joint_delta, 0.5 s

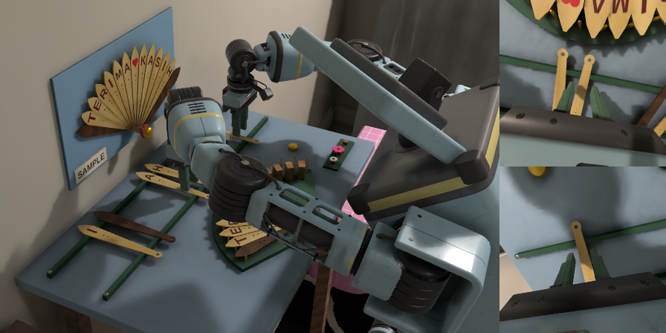R joints 135 33 -93 71 -84 94 -142, 644 -249 844, 0 -1 -100, 1 100 -1, 29. L joints 136 2 -97 51 102 -91 47, 645 22 843, -1 -1 -100, 3 100 -1, 30. Torso joints 250. Base. Camera 45 1042 1700, 33 -75 -57, -91 -42 3

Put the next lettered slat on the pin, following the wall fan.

L494502499508495507506500 B500500500
